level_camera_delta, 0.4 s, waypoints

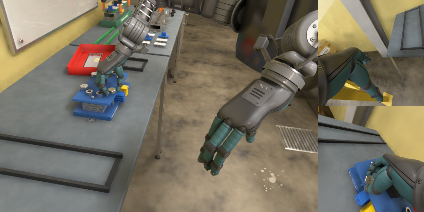R -149 449 760, 2 100 -1, -89 1 -46, 28, tips 16 23 125, 26 65 125, 7 66 125, -10 43 56. L 146 304 324, 0 100 0, 85 0 53, 96, tips 15 12 123, 21 -106 124, 4 -106 125, -12 -107 122. Base. Camera 533, 3 56 83, 100 -5 0

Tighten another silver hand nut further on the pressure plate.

R500500500500498500514t499497500i497513500m499509500r500497509 L500500500 B500500500
